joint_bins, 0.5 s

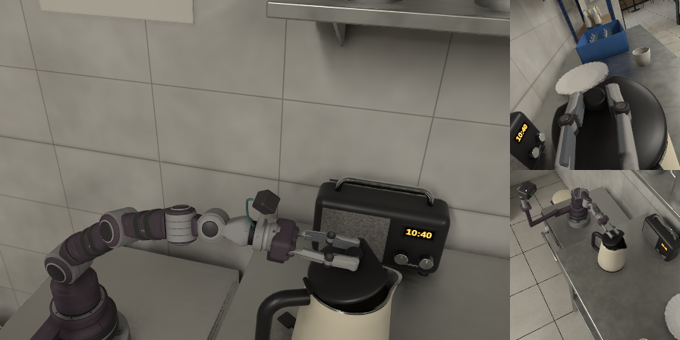R joints 6 42 -24 34 -30 12 27, 501 -38 248, 99 8 -9, 7 -99 -9, 24. Camera 510 -555 675, -23 83 -51, 96 27 1

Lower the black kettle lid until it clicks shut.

117 137 117 126 137 132 116 61
